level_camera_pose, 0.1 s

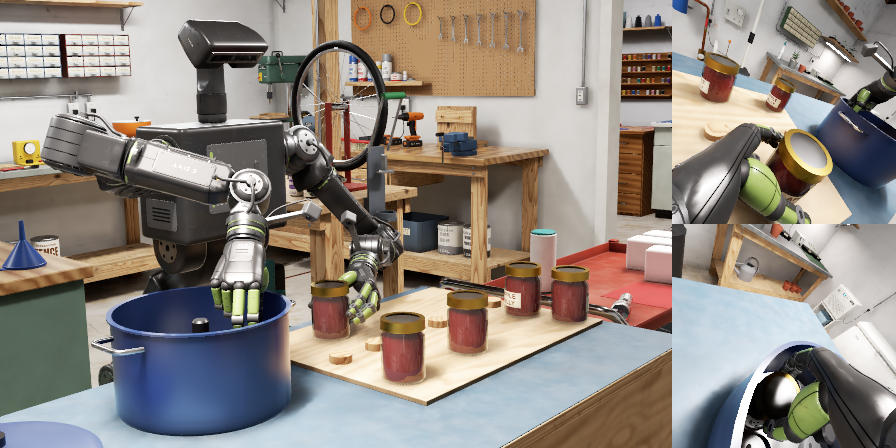R -136 386 1270, 0 100 0, -8 0 -100, 64, tips 15 7 125, 24 86 126, 6 87 126, -10 43 56, -22 42 51. L -16 445 1590, -69 43 -58, -64 -1 77, 96, tips 15 10 123, 24 -104 125, 6 -104 125, -10 -41 66, -21 -39 60. Base. Camera 1383, 0 17 98, 100 3 0
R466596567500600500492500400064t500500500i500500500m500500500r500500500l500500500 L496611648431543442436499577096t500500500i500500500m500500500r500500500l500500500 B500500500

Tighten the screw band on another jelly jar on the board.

R466598567500600500492500400049t502526497i499487499m500487498l501499501 L496611647431543442436499576096m500499499l500500499
